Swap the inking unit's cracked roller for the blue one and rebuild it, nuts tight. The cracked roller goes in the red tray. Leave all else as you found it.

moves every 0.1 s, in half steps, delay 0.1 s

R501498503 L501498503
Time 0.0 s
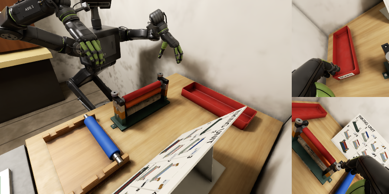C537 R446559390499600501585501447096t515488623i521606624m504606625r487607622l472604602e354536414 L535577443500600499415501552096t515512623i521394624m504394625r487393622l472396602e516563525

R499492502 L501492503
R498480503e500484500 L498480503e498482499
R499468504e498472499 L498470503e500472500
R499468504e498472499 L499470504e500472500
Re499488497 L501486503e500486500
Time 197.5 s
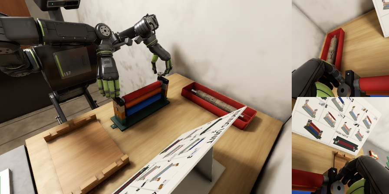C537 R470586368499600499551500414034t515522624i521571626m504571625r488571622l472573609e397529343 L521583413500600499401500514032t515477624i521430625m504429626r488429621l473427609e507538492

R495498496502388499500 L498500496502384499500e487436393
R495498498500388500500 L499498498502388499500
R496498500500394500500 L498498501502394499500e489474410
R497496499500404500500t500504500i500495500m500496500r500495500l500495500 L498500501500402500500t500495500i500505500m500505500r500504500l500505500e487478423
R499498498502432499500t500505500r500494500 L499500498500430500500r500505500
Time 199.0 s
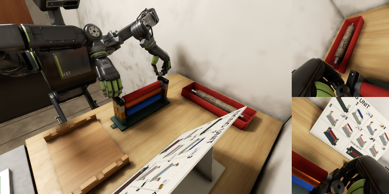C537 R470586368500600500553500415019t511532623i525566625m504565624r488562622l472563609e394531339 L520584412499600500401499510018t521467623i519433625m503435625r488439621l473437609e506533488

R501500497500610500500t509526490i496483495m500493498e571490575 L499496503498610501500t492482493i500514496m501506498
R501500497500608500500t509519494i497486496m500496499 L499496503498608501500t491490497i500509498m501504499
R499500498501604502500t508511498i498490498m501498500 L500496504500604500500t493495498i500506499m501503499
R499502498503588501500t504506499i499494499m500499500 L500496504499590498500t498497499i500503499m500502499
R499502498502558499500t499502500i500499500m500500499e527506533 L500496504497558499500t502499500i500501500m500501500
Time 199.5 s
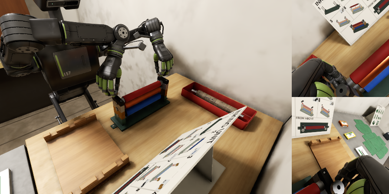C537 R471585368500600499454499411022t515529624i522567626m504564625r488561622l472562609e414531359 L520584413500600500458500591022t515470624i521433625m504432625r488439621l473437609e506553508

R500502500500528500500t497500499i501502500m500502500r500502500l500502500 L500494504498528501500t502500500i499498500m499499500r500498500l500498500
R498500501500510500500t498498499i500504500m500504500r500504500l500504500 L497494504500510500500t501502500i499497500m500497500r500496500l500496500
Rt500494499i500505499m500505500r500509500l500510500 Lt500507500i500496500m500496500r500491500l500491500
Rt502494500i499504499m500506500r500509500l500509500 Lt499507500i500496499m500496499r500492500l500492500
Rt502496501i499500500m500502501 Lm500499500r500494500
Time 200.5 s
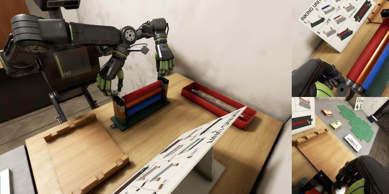C537 R471586368500600499443499418033t515522624i521571626m503571626r488571622l472573609e415530361 L521583414500600500470500595033t515477624i521429626m504429625r488429621l473427609e506554509

hold
R498498501
hold
R497498499501488502500 L497498499500488500500
R495498498501470502500e490504482 L498500496500472500500
R495498498502444499500 L497500495500444500500e498478492
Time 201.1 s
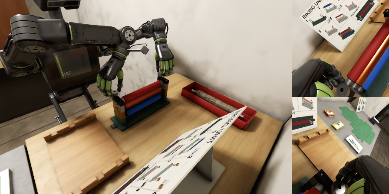C537 R471586368499600499448499414033t515523624i521571626m503571626r488571622l472573609e415530361 L521583413500600500464500593033t515477625i521429626m504429625r488429621l473427609e506554509

R496498500501420497500 L495498496502418499500
R496494500499402498500e445476455 L496496497501402497500e509458458
R495496498500392500500 L496498497501394497500
R496496500500388500500 L498498496499388498500
R495498498500388500500 L500498496499386498500e500428404
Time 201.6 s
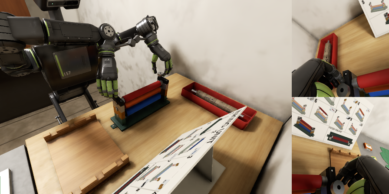C537 R470586368499600500528500404033t515523624i521571626m503571626r488571622l472573609e403527349 L521584413500600500408500538033t515477625i521429625m504429625r488428621l473427609e507545500

R495496498500388500500 L501498497502384499500e489424397
R495498498500388500500 L499498498502384499500
R496498500500390500500 L497498499502388499500e487460402
R497498499502396499500 L497498499502396499500
R497498499502410499500t500505500i500498500m501494500r500494500l500495500 L499498498502410499500t500494500i500505500m500505500r500505500l500505500e487482432
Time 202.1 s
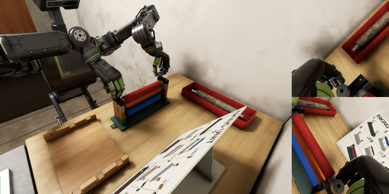C537 R469586368499600499597500475034t515523624i521572626m503571626r488571622l472573609e384537330 L521584412500600500420500439033t515477625i521429625m504429625r488428621l473427609e505529474

R499498498502442499500 L499500498500440500500
R498498501500476500500t500505500l500496500 Li500505500m500505500r500505500l500504500
R496498502500508500500t501507499i499494499m500498499r500496500l500496500 L496498502500508500500t500493498i500504499m501501499r500504500l500504500
R497498504501536502500t503525491i499484496m500493497 L495496503500536500500t501481494i499510497m501504498
R496498502501568502500t505537482i499477492m500489495 L495496503498570501500t502475490i499513495m501506497e502502549
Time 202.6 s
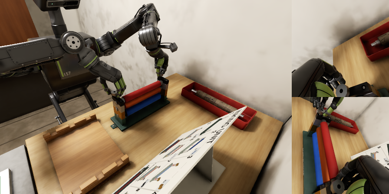C537 R470586368499600500600501498021t515531623i521569626m504566625r488564622l472566609e381544326 L521584412500600500437500422022t516470624i521433626m504433625r488436622l473434609e504527466

R497498504500592500500t504531486i499480493m500490496 L496496505498594501500t501481493i499511496m500505498
R499498503499606498500t503525490i499481494r500497500l500497500 L497496506500606500500t501478491i500514495m500507497
R501498502500612500500t502517494i499484496m501492498 L498496505500610500500t502470486i499519494m500509497e511538599
R503500501500614500500t502517494i499486496 L498496505500614500500t502466484i499520493m500509497
R502500499500614500500t501513496i499488497m500495499 L498496505500614500500t502464483i499523493m501511497r500502500l500502500
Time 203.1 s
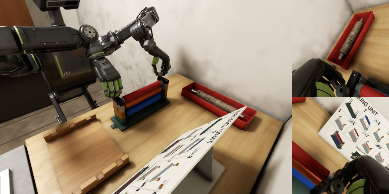C537 R470586368499600500565500424020t515531623i521568625m504564625r488561622l472563609e391532337 L520584412499600500400499495020t518468623i521433625m504433624r488436621l473435609e506531484

R500500500500612500500t501508498i500492498m500497499e573480578 L500494504498614501500t500467485i499522493e500578598
R500500500500610500500t501506498i500495499m500498499 L500496504498610501500t499471487i499520493r500502500
R499500498500606500500m500499499 L499496503498606501500t498478491i499515495m500507497
R499502498501600502500t502505499i499496499 L499496503500602500500t497485495i499511497m500505498
R497502499500578500500t501503500i500498500m500499500 L499496503497580499500t499493498i499505499m500503499
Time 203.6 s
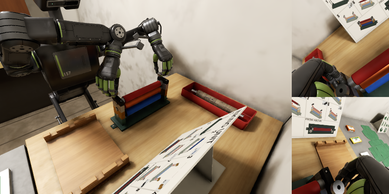C537 R470586368500600500470500404022t514529624i521567625m504564625r488560622l472563609e409528355 L520584413499600500442499582020t517468623i522433625m504433625r488439621l473437609e506550506

R497500499500546500500t500501500i500501500m500500501e523508526 L499494503497548499500t501500500i499500500m500501500r500499500
R497500499500510500500t500498500i500503500m500502500r500503500l500503500 L499494503500512500500t501501500i500498500m500498500r500497500l500497500
R497500499500482500500t501496500i500505500m500505500r500505500l500505500e497504490 L497496499500482500500t500503500i500496500m500496500r500495500l500495500
R496500500502450499500r500505500l500505500 L498498496500452500500t499507500i500496500m500495500r500491500l500491500
R496498500502422499500i500501500m500504500r500506500l500506500 L498498496502424499500t498507500m500497500r500493500
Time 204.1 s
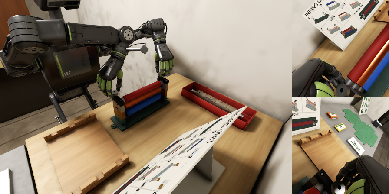C537 R471586368499600500453499412029t514526624i521571626m504568625r488564622l472566609e414531360 L521584413500600500458500591027t518472624i521429626m504430625r488434621l473433609e506554509

R496496500499404498500t500498500i500499500r500507500l500506500 L496498497502404499500t498504500i500501500m500501500
R495496498500394500500e437482448 L496496497499394498500m500502500
R496496500500388500500 L498498496499388498500
R496496500500388500500e429522425 L499498498501386497500t499500501e501426406
R496498500502388499500 L499498498502386499500e490422398
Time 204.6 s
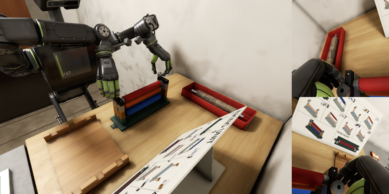C537 R470586368499600500553500415033t514523624i521571626m503571625r487572622l472573609e396529342 L521584413500600499401500512033t516477624i521429626m504429625r488429622l473427609e508538491

R496498497502388499500t501500500 L499498498502386499500t499500500
R495496498500390500500 L499498498502388499500e488458399
R495498498500396500500 L499500498502394499500
R497498499500406500500t500504500i500494500m501495500r500494500l500495500 L499498498502404499500t500495500i500506500m500505500r500505500l500505500e486480425
R499498498502434499500i500499500 L499498498500434500500
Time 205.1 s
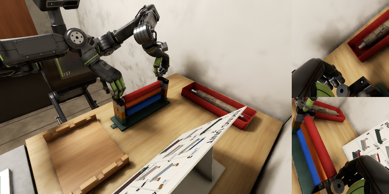C537 R469586368499600499599501488033t515523624i521572626m504570625r488571622l472573609e383541328 L521584412500600500430500429032t515477624i521430626m504430625r488429622l473427609e505528471

R498498501502468499500m500495500l500496500 L497496499499468498500t500495500i500502500m500505500r500505500l500504500
R496498502500502500500t500499500i500497499m500499500r500496500l500496500 L496498502500502500500t501489497i500508498m500503499r500505500l500505500
R495498503500530500500t501513497i499489498m500497499r500496500l500495500 L495498503500532500500t502476491i499515495m501506497
R496500502500562500500t504533487i499478494m500491496 L495496503498564501500t502475491i499516495m501507497e502500545
R496500502500590500500t507547472i499469487m501484493 L496496505498590501500t502474490i499518494m500509497r500503500l500503500
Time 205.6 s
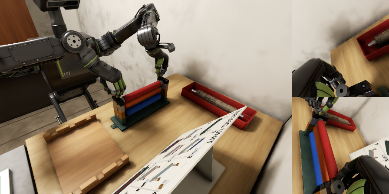C537 R470586368500600500600500495023t515530623i521568626m504567626r488563622l472565609e381545326 L521584412500600500435500424021t516470624i521433626m504434625r488437622l473435609e504527466

R498500501500606500500t507546471i498469486 L497496504500604500500t502473489i499520494
R500500500500612500500t505541477i500470488 L497496504500610500500t501475491i499518495e510536597
R499500498500614500500t501535481i501473490m501487494 L496496502500614500500t500479493i499515496m501505499
R501500497499614503500t500529486i493481493m500489496e579462580 L497496504498616501500t499485496i499512497m501503499
R503500496499614503500t505521491i490488495m500492497 L497496504498612501500t498491497i500509497m501503499
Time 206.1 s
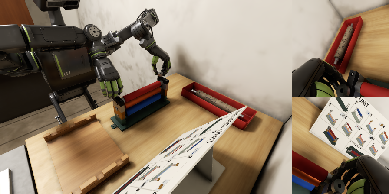C537 R470586369500600500543500410017t512533622i526564625m503567625r488562622l472563609e399529344 L521584413499600500403499522021t517470624i521433626m504435625r488440622l473438609e507538494

R497500495498612501500t506514495i494490496m501494498 L496496502500610500500t497494498i500507498m500502499e496574584
R494500494500608500500t506506499i496493498m501496499 L496496500500606500500t496497499i500506499m500501500
R495500496501604502500t504502500i497495499m501498500 L496496502498604501500t497497499i499506499
R496500497501586502500t501503500i499497500m501500500e546516546 L496496502498586501500t500498499i500503499m500501499
R496502500500554500500t498503499i501500500m499500500 L497496504498554501500t502499500i500500499m500501500
